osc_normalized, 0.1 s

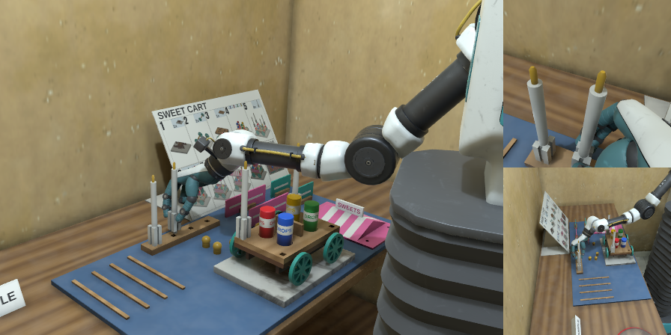R 647 -212 80, 16 44 -88, 94 -35 0, 17, tips 15 30 124, 24 62 126, 6 62 125, -10 41 57, -21 41 52. Base. Camera 91 795 617, 32 -88 -34, -93 -36 3

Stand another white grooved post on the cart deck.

[-0.070, -0.036, 0.086, -0.001, -0.001, -0.077, 0.96, 0.000, 0.000, 0.000, 0.000, 0.000, 0.000, 0.000, 0.000, 0.000, -0.006, 0.005, -0.002, 0.000, 0.000, 0.000, 0.000, 0.000, 0.000]
